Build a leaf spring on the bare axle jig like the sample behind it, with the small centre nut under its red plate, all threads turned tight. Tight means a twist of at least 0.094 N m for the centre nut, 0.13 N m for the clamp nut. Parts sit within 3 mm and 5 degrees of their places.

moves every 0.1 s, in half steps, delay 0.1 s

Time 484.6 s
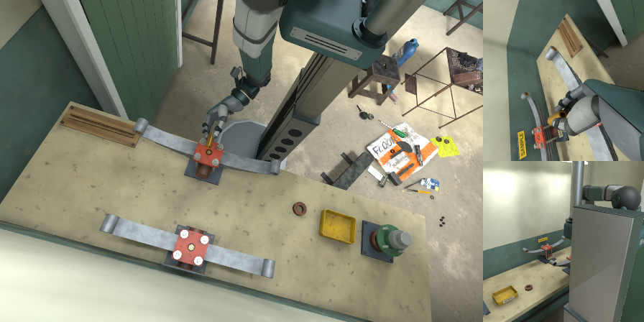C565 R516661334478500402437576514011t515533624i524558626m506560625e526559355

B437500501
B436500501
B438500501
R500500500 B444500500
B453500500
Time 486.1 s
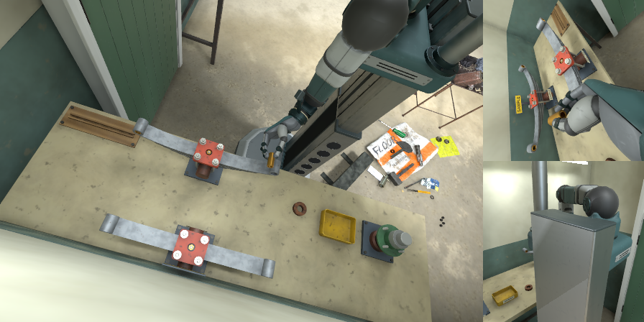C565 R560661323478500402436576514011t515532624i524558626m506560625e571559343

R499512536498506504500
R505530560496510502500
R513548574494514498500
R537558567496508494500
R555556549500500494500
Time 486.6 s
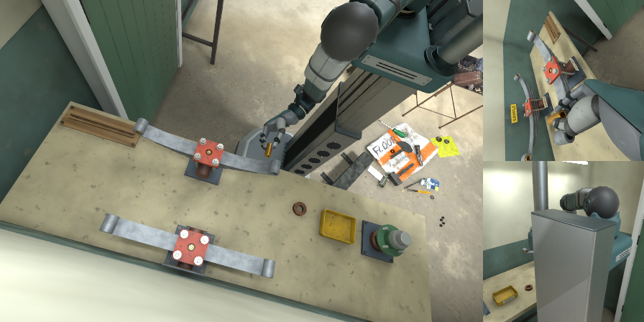C565 R561669336471497404437576517011t515533624i524558626m506560625e568570347

R556538521504492498500
R542518503504488502500
R524504496
R508500498502496502500
hold
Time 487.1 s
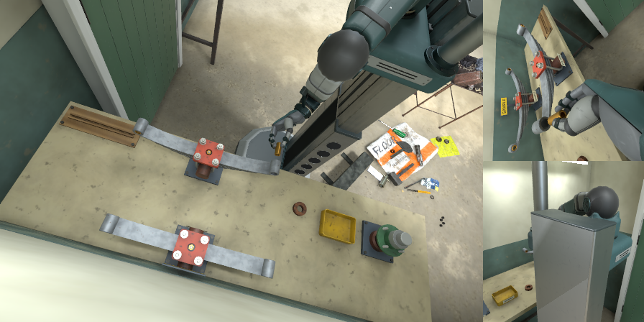C565 R572675340477500403437576515011t515533624i524558626m506560625e573583346

Rt500512497i499492497
hold
hold
hold
R498498492498502492500
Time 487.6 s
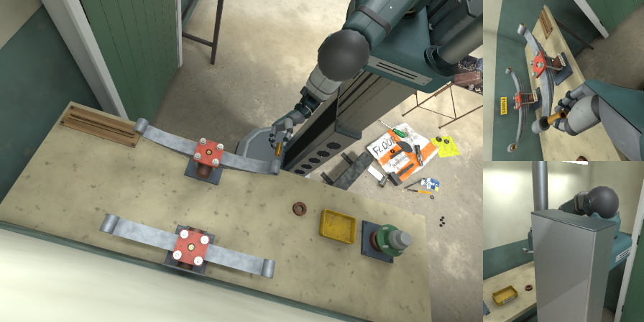C565 R572675339477500403437576515011t514532624i524557625m506560625e573582346

R498496486498504486500
R496496480498504484500t503512496
R496498480498502486500
R496498482
R496498486
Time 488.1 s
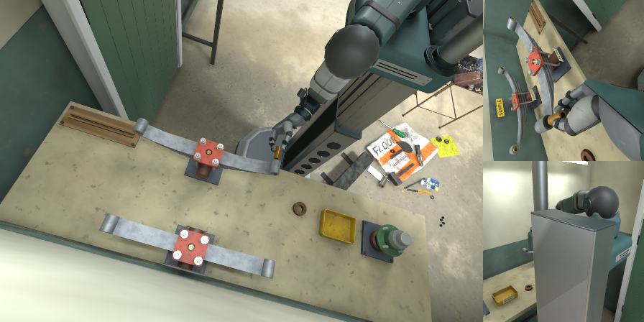C565 R571675335475501403446583515011t514532624i524557625m506560625e574578344

R496498486
R496500486500498500500
R496500484
R496500480500498500500
R494498478500498500500
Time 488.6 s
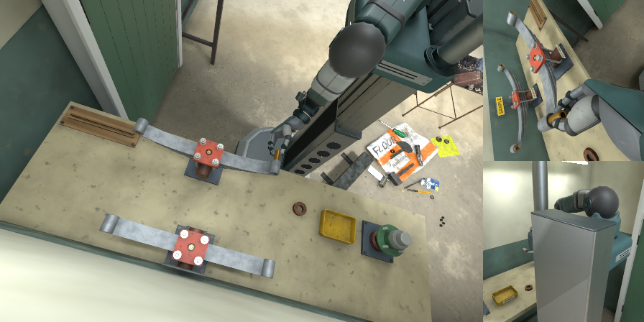C565 R570675331476501403446583514011t515532624i524557625m506560625e575575343

R494498480500498500500
R498500488
R500500496
hold
hold
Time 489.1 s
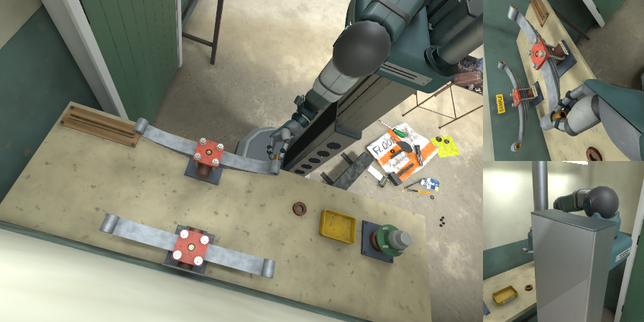C565 R569675328478501403446583513011t515532624i524557625m506560625e575573342

Rt501506499i499496499m500497499
Rt501500500i500499500m500499500
Rt500498500i500502500m500502500
Rt500496500i500504500m500504500
Rt500494500i501511500m500508500
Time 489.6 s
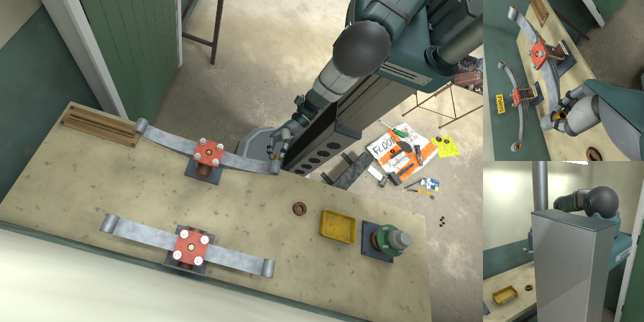C565 R569675328478501403446583513015t515530624i525558626m506562625e575573342

Ri500510500m500507500
Rt501498500i499506500m500504500
hold
Rm500499500
hold
R502500506
R504500516500502500500
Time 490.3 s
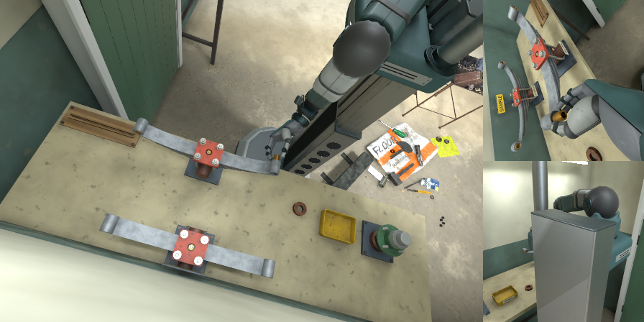C565 R569675328478501403446583513028t515525624i524568626m506568625e575573342

R506500524
R507500530500504500500
R506500528t500505500i500494500m500495500
R506500524500504500500
R506502514498502498500t500505500i500494500m500495500
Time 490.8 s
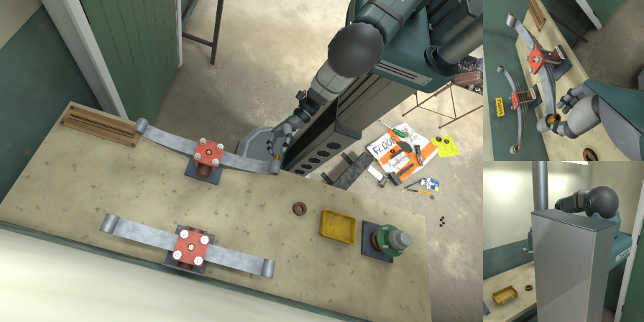C565 R570675334475501403446583514025t515527624i524567626m506567625e574576343

R504502502498502496500t500504500i500494500m500495500
R502502496t500504500i500494500m500495500
R500500496t500504500i500493500m500495500
R500500498498500500500t500504500i500493500m500495500
Rt500504500i500494499m500495500
